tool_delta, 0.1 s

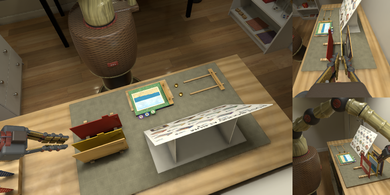R -330 639 204, 61 76 22, 32 2 -95, 14. Base. Camera 831, -3 85 52, 100 4 0

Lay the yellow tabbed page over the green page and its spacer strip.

R502503528503500502500 B500500500
